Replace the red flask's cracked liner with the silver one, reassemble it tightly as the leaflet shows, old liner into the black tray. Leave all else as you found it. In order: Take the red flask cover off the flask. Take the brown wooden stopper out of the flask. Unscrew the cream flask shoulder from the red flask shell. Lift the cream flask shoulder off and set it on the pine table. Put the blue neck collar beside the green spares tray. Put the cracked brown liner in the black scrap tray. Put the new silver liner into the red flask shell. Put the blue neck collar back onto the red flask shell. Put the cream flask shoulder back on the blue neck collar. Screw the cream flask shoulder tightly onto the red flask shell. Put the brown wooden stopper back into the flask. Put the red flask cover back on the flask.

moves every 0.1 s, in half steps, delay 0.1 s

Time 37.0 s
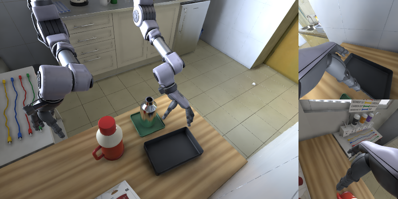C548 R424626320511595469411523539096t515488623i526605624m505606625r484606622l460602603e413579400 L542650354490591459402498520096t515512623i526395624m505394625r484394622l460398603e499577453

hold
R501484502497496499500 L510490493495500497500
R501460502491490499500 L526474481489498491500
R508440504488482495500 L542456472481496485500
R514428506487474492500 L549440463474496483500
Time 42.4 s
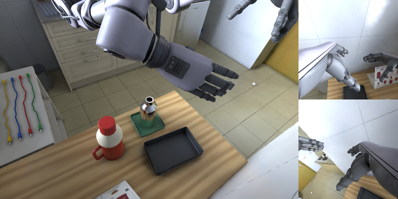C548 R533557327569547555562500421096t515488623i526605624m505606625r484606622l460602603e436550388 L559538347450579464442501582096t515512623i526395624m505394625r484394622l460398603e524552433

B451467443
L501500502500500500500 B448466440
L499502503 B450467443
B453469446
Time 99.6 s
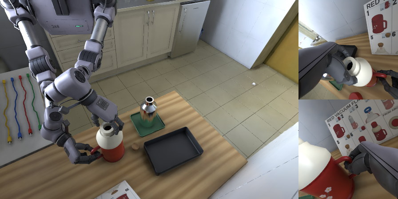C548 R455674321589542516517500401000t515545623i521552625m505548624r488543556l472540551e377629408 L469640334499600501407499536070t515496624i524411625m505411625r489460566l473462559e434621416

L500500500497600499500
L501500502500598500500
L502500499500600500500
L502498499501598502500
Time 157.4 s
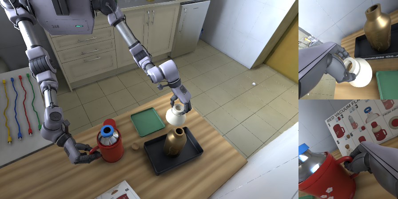C548 R455674321589542516517500401000t515546623i521553626m505544623r488543556l472541551e377629408 L550662381500600500418500558049t515486625i523422625m505421625r488459557l473461553e498645464

Lr500499499l500499498
L497498499500498500500
L480482490500492500500
L462462479500488500500
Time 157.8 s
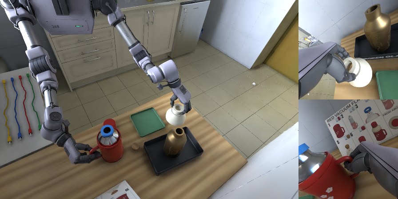C548 R455674321589542516517500401000t515546623i521553626m505544624r488543556l472541551e377629408 L549662381499600501418499557049t515486625i523422625m505421625r488458556l472460551e497645462

L444442468500484500500
L434432462500480500500
L430430457500478500500
L428428458502476499500
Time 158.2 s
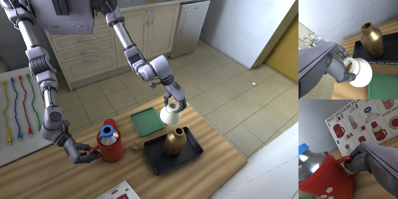C548 R455674321589542516517500401000t515546623i521553626m505544624r488543556l472541551e377629408 L538651375499600500412500547049t515486625i523422625m505421625r488458556l472460551e488645450

L428426458502476499500
L425426457502478499500
L423432455502478499500
L420440454500476500500
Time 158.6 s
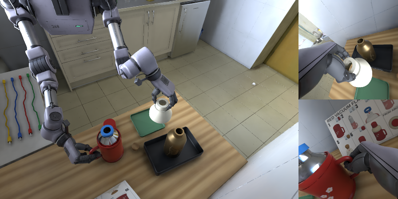C548 R455674321589542516517500401000t515546623i521553626m505544624r488543556l472541551e377629408 L521633364500600500404500529049t515486625i523422625m505421625r488458556l472460551e469634427

L415448449500476500500
L410458449502476499500
L408470447502476499500
L407480445500476500500
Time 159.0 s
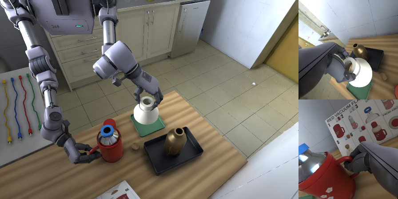C548 R455674321589542516517500401000t515546623i521553626m505544624r488543556l472541551e377629408 L505623355500600500401500513049t515486625i523422625m505421625r488458556l472460551e456625417

L405490444498478501500
L405496446500478500500
L408500447501478502500
L415500449501480502500
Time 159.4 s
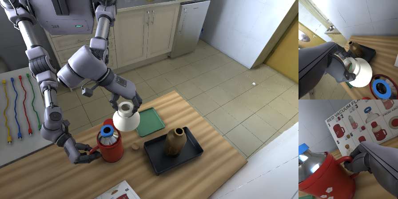C548 R455674321589542516517500401000t515546623i521553626m505544624r488543556l472541551e377629408 L484621343500600501400501496049t515486625i523422625m505421625r488458556l472460551e443612411

L435500462498486501500
L452500473498490501500
L475500487500494500500
L492500494
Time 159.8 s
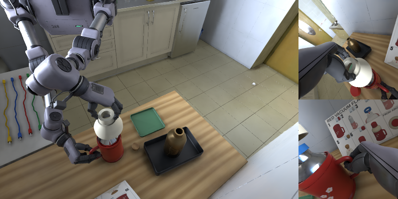C548 R455674321589542516517500401000t515546623i521553626m505544624r488543556l472541551e377629408 L469621334500600501401500484049t515486625i523422625m505421625r488458556l472460551e437597407

L499500498
L500500500499500503500
hold
L500500500500500500500
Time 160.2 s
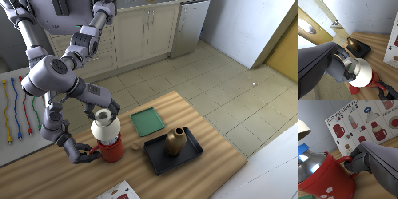C548 R455674321589542516517500401000t515546623i521553626m505543624r488543556l472541551e377629408 L468621333500600500402500482049t515486625i523422625m505421625r488458556l472460551e436594407

hold
hold
L502520499500498500500
L502542499500496500500
L503554501500494500500
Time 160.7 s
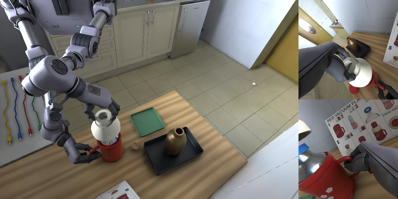C548 R455674321589542516517500401000t515546623i521553626m505543624r488543556l472541551e377629408 L468624333500600500402500481049t515486625i523422625m505421625r488458556l472460551e437596407

L500552500500494500500
L500544500
L500532500500498500500
L500524500500498500500
